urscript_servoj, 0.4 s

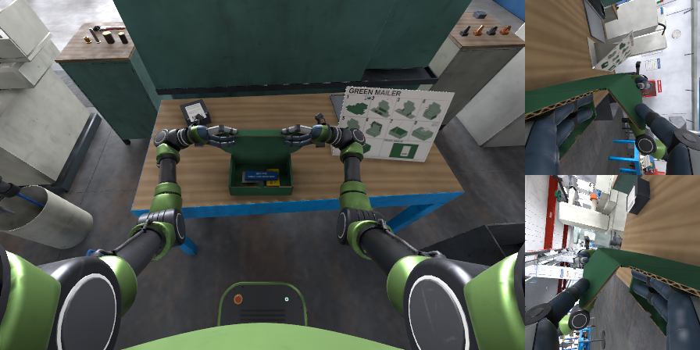R joints 11 28 62 116 -104 77, 633 -88 1049, 14 96 -23, 27 -26 -93, 55, tips 0 -38 146, 12 33 147, -12 34 146. L joints 13 27 63 116 -105 78, 632 107 1049, 15 -96 -23, -27 -26 93, 54, tips 0 38 146, 12 -33 147, -12 -34 146. Torso joints 646. Base. Head 0 58. Camera 102 0 1637, 53 0 -85, 0 -100 0
servoj([0.1836, 0.4822, 1.0859, 2.0210, -1.8114, 1.3437]) # right
rq_move(145) # right
set_thumb([0.000, -0.038, 0.146]) # right
set_index([0.012, 0.033, 0.147]) # right
set_middle([-0.012, 0.034, 0.146]) # right
servoj([0.2199, 0.4766, 1.0942, 2.0241, -1.8248, 1.3566]) # left
rq_move(145) # left
set_thumb([0.000, 0.038, 0.146]) # left
set_index([0.012, -0.033, 0.147]) # left
set_middle([-0.012, -0.034, 0.146]) # left
set_torso([0.646])
set_base([0.000, 0.000, 0.0000])
set_head([-0.0004, 1.0121])

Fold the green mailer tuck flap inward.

servoj([0.1849, 0.5114, 0.8939, 1.9594, -1.9114, 1.1323]) # right
rq_move(166) # right
set_thumb([0.000, -0.030, 0.145]) # right
set_index([0.012, 0.027, 0.146]) # right
set_middle([-0.012, 0.029, 0.146]) # right
servoj([0.2198, 0.5050, 0.9023, 1.9617, -1.9240, 1.1436]) # left
rq_move(173) # left
set_thumb([0.000, 0.028, 0.144]) # left
set_index([0.012, -0.026, 0.146]) # left
set_middle([-0.012, -0.027, 0.145]) # left
set_base([0.000, 0.000, -0.0002])
set_head([-0.0018, 1.0129])
